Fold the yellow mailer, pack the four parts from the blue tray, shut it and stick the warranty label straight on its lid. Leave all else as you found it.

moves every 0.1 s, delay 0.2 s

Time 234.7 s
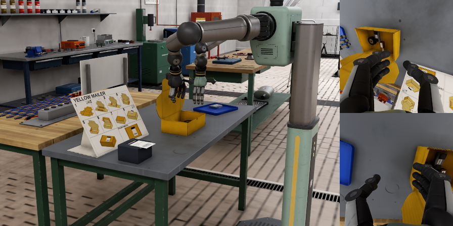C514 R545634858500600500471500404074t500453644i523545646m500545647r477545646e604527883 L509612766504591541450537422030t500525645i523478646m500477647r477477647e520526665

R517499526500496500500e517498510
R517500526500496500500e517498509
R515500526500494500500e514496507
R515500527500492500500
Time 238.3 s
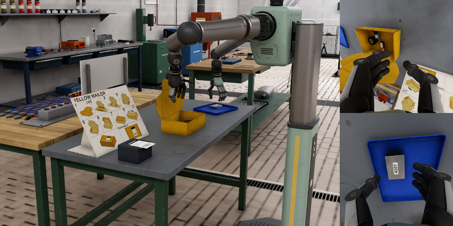C514 R578648941500600500571499430074t500453644i523545646m500545647r477545646e620538890 L509612766504591540450537421030t500525645i523478646m500477647r477477647e520526665

R504533500
R501524499
R501512499
R502503498
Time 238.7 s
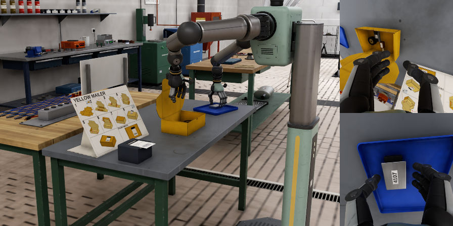C514 R579659942501600499571499430073t500454644i523544646m500545647r477545646e615548884 L509611766503591540450537421030t500525645i523478646m500477647r477477647e520526665

hold
Rt500502500i500498500m500498500r500498500
Rt500506500i500494500m500495500r500494500
Rt500509500i500491500m500491500r500491500
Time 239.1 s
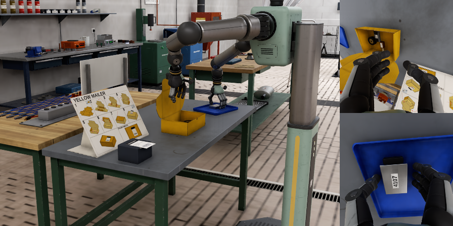C514 R579662942500600500571500430073t500454644i523544646m500545647r477544646e613553882 L509611766503591541450537421030t500525645i523478646m500477647r477477647e520526665

Rt500511500i500489500m500489500r500489500
Rt500507500i500499500m500494500r500495500
Rt500503500i500499500m500499500r500499500
Rt500506500i500499500m500499500r500499500
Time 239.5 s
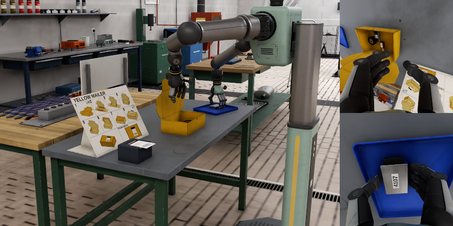C514 R579662942500600500571500430056t500462645i523535646m500536647r477535646e613553882 L509612766503591541450537421030t500525645i523478646m500477647r477477647e520526665

Rt500511498i500495499m500497499r500496499
Rm500496499
Rt500513497i500491499m500492499r500491499
hold
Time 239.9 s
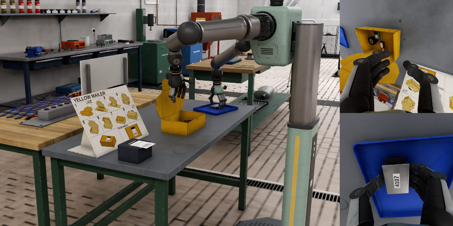C514 R579662942500600500571500430051t500466644i523534646m500534646r477534646e613553882 L509611766503591541450537421030t500525645i523478646m500477647r477477647e520526665

Rm500492499r500491499
R501499498
hold
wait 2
R502497498
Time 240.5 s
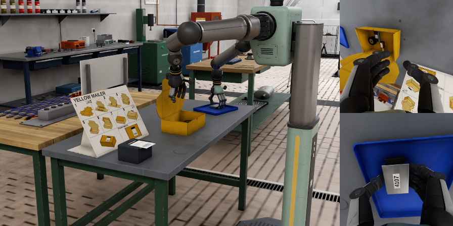C514 R579662942500600500571500430050t500466644i523534646m500534646r477534646e613553881 L509611766503591541450537421030t500525645i523478646m500477647r477477647e520526665

R502487498500502500500
R502473499500505500500
R501457499500509501500
R500448496500513500500
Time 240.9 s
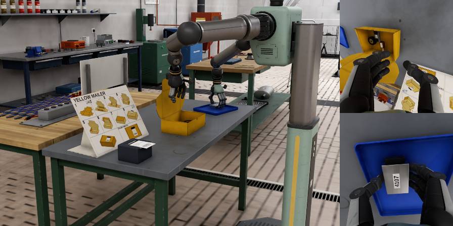C514 R579659942501600500569499428050t500466644i523534646m500534646r477534646e614551883 L509612766504591540450537421030t500525645i523478646m500477647r477477647e520526665

R498450489500516500500
R495458479500516500500
R491471466500516500500
R487482458500515500500
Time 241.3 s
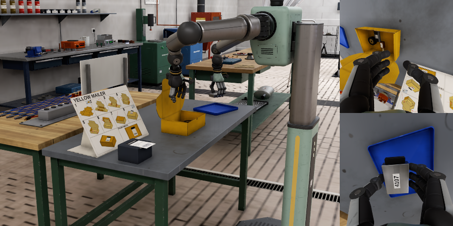C514 R578639939500600500553500415050t500466644i523534646m500534646r477534646e626534893 L509611766503591541450537421030t500525645i523478646m500477647r477477647e520526665

R487490460500512500500
R490496466499509500500
R491499469499508500500e497499499
R492499469499508500500
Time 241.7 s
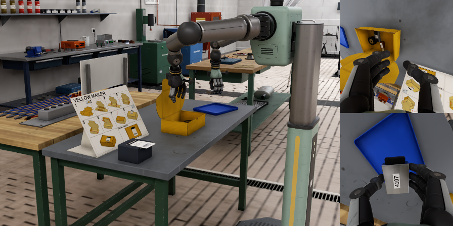C514 R572632921500600500534500406050t500466644i523534646m500534646r477534646e634528896 L509611766504591541450537421030t500525645i523478646m500477647r477477647e520526665

R492498470500508500500
R491498469500508500500
R491498469500508500500
R491498469499508500500
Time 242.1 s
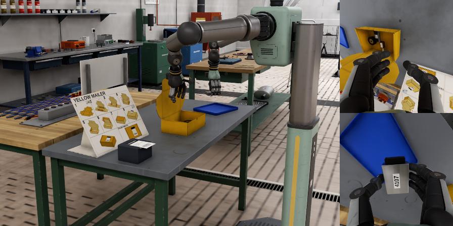C514 R568632908500600500522500402050t500466644i523534646m500534646r477534646e634528896 L509611766503591540450537421030t500525645i523478646m500477647r477477647e520526665

R491498469499508500500
R491498470500508500500
R492498470500508500500
R492498469500507500500
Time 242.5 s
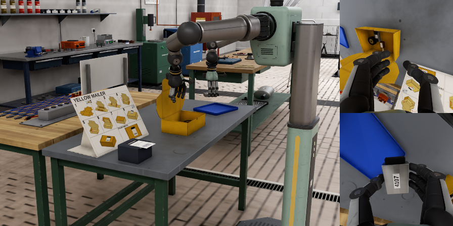C514 R564632895500600500510500400050t500466644i523534646m500534646r477534646e631530895 L509611766503591541450537421030t500525645i523478646m500477647r477477647e520526665

R491498469500507501500e486501496
R490498470500508501500
R489498471500508500500
R490499471499508500500
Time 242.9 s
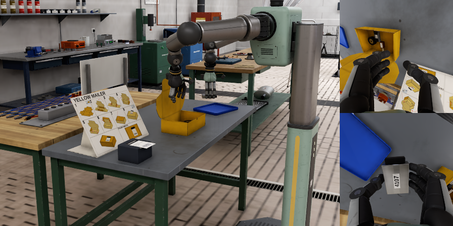C514 R559632882500600500498500400050t500466644i523534646m500534646r477534646e626531893 L509612766503591540450537421030t500525645i523478646m500477647r477477647e520526665

R489498470499506500500
R489498472500504500500
R488498471500504500500
R488499471500504500500
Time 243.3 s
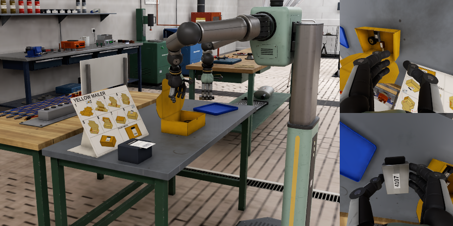C514 R554632870500600499489499401050t500466644i523534646m500534646r477534646e619533890 L509611766503591541450537421030t500525645i523478646m500477647r477477647e520526665

R487499471500504500500e476498488
R486498472500503500500e475493487
R486497473500503500500e475495486
R487498473500503500500e478500486
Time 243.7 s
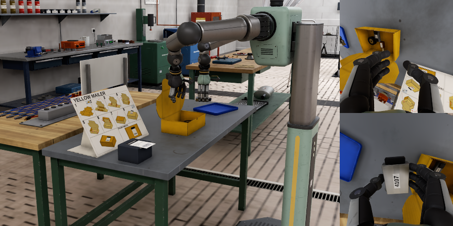C514 R549632859500600500483500401050t500466644i523534646m500534646r477534646e612533887 L509611766503591541450537421030t500525645i523478646m500477647r477477647e520526665

R486498473500502501500e479504485
R486498473500502501500e479503484
R486499472500503500500e476500481
R486499473500503500500e475494480
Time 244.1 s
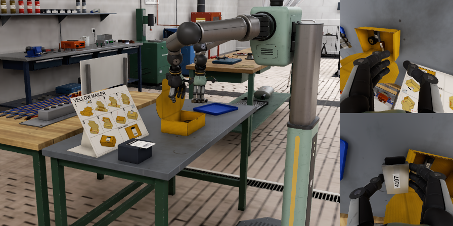C514 R541631845500600500479500402050t500466644i523534646m500534646r477534646e600533879 L509611766503591541450537422030t500525645i523478646m500477647r477477647e520526665

R486498473500503501500e476493480
R486498474500503500500e480500480
R486498473499502500500e479504478
R487498473500502500500
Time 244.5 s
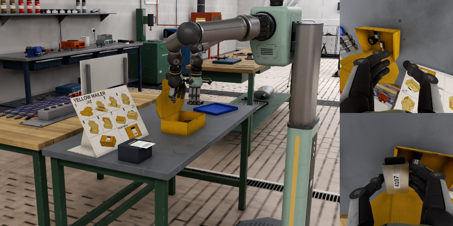C514 R536631835500600500475500403050t500466644i523534646m500534646r477534646e593531873 L509612766504591541450537421030t500525645i523478646m500477647r477477647e520526665

R486498473500503501500
R486498473500503501500
R486499474500503500500
R486499474500503500500
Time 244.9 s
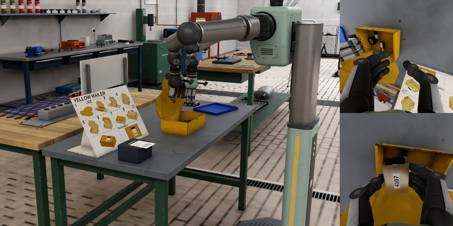C514 R528631821500600500471500404050t500466644i523534646m500534646r477534646e583533861 L509612766504591541450537421030t500525645i523478646m500477647r477477647e520526665

R487499474
R487498474500502501500
R487498474500503501500
R488500476500504500500
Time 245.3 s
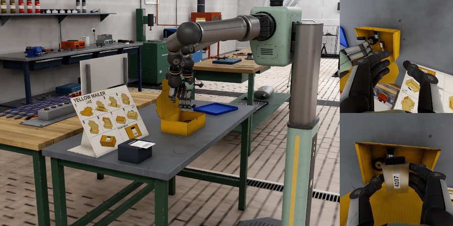C514 R521631810500600500467500406050t500466644i523534646m500534646r477534646e577534850 L509612766504591541450537421030t500525645i523478646m500477647r477477647e520526665

R491509482500509500500
R495516489500514501500
R500512496500510501500
hold
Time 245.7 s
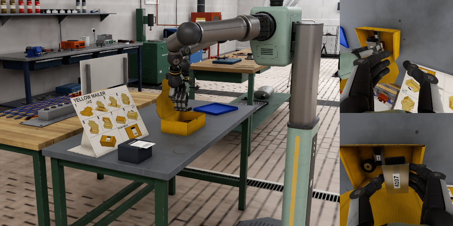C514 R517634802500600500458500409050t500466644i523534646m500534646r477534646e573536842 L509612765504591541450537422030t500525645i523478646m500477647r477477647e520526665

R501499501
hold
hold
hold
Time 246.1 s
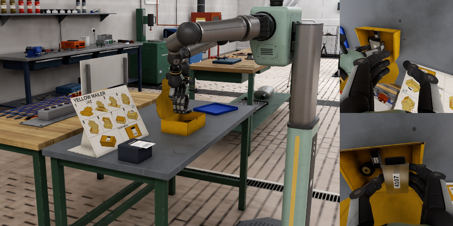C514 R516636802500600500452500412050t500466644i523534646m500534646r477534646e573539840 L509611766503591541450537422030t500525645i523478646m500477647r477477647e520526665

hold
R502498501
R502498502
hold
hold
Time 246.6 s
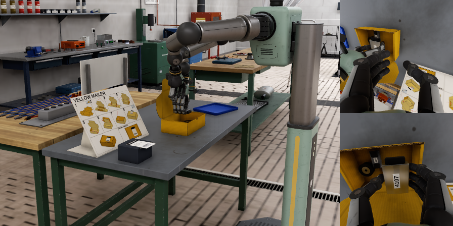C514 R516636802500600500452500412050t500466644i523534646m500534646r477534646e573539841 L509612766504591541450537422030t500525645i523478646m500477647r477477647e520526665

R502499500
hold
R502508500
R503523500
R503534499
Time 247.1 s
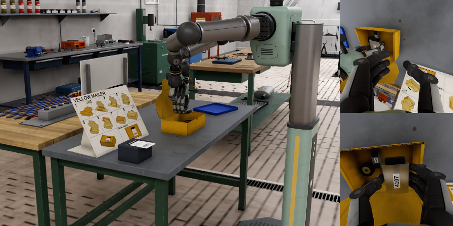C514 R516638802500600500452500412050t500466644i523534646m500534646r477534646e573540840 L509612766504591541450537422030t500525645i523478646m500477647r477477647e520526665

R503538498e500518483
R503536499500500500500e500518481
R502529499
R502523499
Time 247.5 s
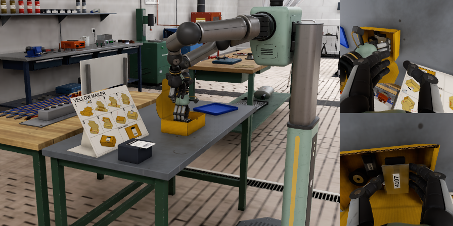C514 R517652801500600500453500412050t500466644i523534646m500534646r477534646e574546836 L509612766504591541450537421030t500525645i523478646m500477647r477477647e520526665

R502517500
R502511500t500506499i500496500m500497500r500496500
Rt500501500i500499500m500499500r500499500
Rt500499500i500501500m500501500r500501500
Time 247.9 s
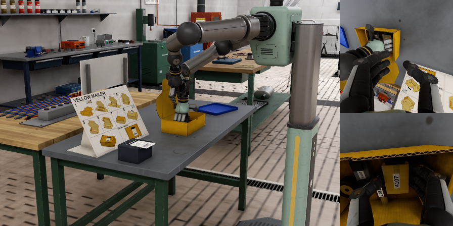C514 R517662801500600500452500412051t500465645i523534646m500534646r477534646e574553829 L509612766504591541450537422030t500525645i523478646m500477647r477477647e520526665

R502500501
Rt500499500i500501500m500501500r500501500
Ri500502500m500502500r500501500
Rt500497500i500504500m500504500r500504500
Rt500497500i500503500m500505500r500505500
hold
Rm500504500r500504500
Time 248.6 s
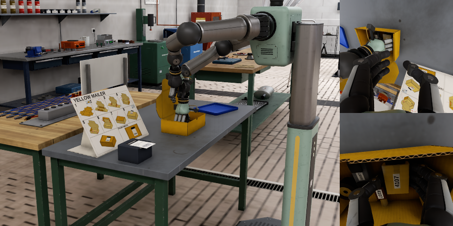C514 R517663801500600500452500412057t500462645i523537646m500537646r477536646e575553829 L509612766504591541450537422030t500525645i523478646m500477647r477477647e520526665

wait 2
Rm500499500r500499500
hold
R502493501m500498500r500498500
R501481501
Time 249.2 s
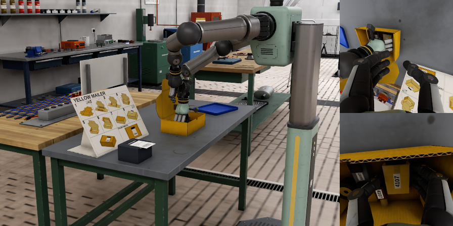C514 R517663801500600500452500412062t500461645i523538646m500540646r477540646e575553829 L509612766504591541450537422030t500525645i523478646m500477647r477477647e520526665

R501466501 L504502504501496499500
R501454501 L508508509501489497500
R502451502t500503500i500497500m500497500r500497500 L512512512501484496500
R502452503500499500500t500507500i500493500m500493500r500493500 L512512513502482496500
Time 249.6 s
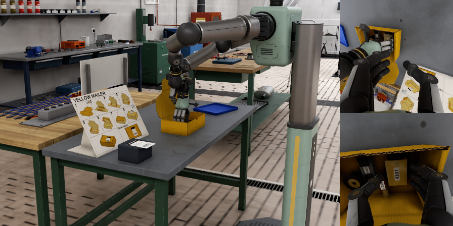C514 R517650801500600500453500412061t500461645i523538646m500539646r477539646e574546836 L510613767503591542457539418030t500525645i523478646m500477647r477477647e520527666

R503457506499495502500t500510500i500490500m500490500r500490500e500473519 L511512513502483495500
R504461509499489505500t500512500i500488500m500489500r500489500 L512513513503483495500
R506467512500485507500t500512500i500488500m500488500r500488500 L512513513503483496500
R506470513500483508500t500502500i500499500m500499500r500499500 L512512513502483495500
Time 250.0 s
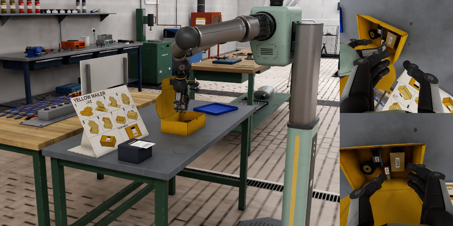C514 R517633803497600499458498409047t500467645i523531647m500532646r477532646e574537843 L514618773499590544479543412030t500525645i523478646m500477647r477477647e519530669

R505472514500483508500t500506499i500497500m500497500r500497500 L512512513502483495500
R505472514500483508500t500502500i500498500m500498500r500498500 L511513513502483496500
R505473514500483508500t500504500i500495500m500495500r500495500 L511513513502483496500
R505472514499483509500t500501500i500499500m500499500r500499500 L511512513502483495500
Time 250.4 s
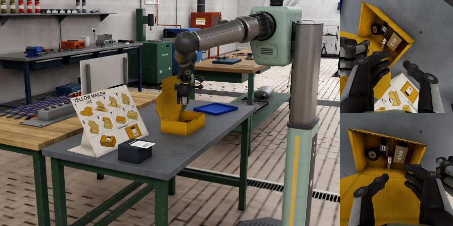C514 R519618809484599497485495401032t500475645i523524647m500525647r477525646e581527860 L519625779493588546509547412030t500525645i523478646m500477647r477477647e518538674

R506472514499483509500t500506498i500497499m500497499r500497499 L512512512502483495500e497512515
R506473514500483508500t500501500i500499500m500499500r500499500 L511512511502483496500e497511515
R506472515500483508500t500502500 L511512510502483496500
R505473514500483508500t500505499i500497500m500497500r500497500 L510512508502483495500
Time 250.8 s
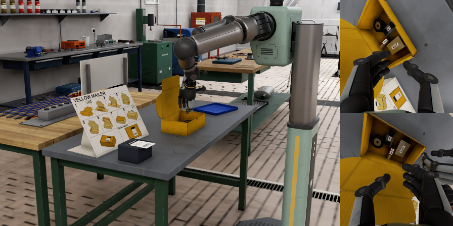C514 R521608814474596492509494401026t500478644i523521646m500522646r477522646e589522870 L523630784488588546532548418030t500525645i523478646m500477647r477477647e517542678

R505473514500483508500t500510497i500494499m500494499r500494499e526485521 L510512507502483495500
R505473515500483509500t500499500i500499500m500499500r500500501 L509511506502483496500
R503475514500483508500t500496502i500502501r500501501 L508510504502483496500
R500477513499483508500i500503501 L507510502503483495500
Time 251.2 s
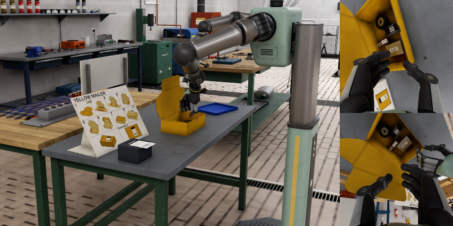C514 R522596820465592484535497406017t500484643i523518646m500519646r477518646e599516879 L526636787483587545555547431030t500525645i523478646m500477647r477477647e517548683

R496483511499483508500r500501500 L507511500503483495500e504508506
R493487510500484509500i500501500 L507510499502483496500e504509507
R489491509500483509500t500499500 L505508499501487497500
R486496507500483508500 L503504500501494498500
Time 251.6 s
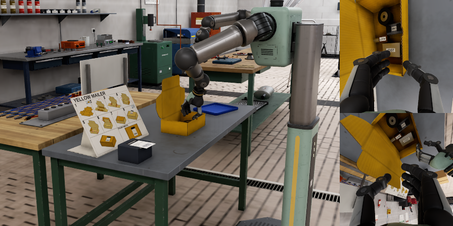C514 R521587826459587473558502418023t500479645i523520647m500520646r477520647e610513886 L529640788478587543575544450030t500525645i523478646m500477647r477477647e518553686

R481499505500483508500
R478502504500483509500
R477504504500483509500
R477504504500483509500
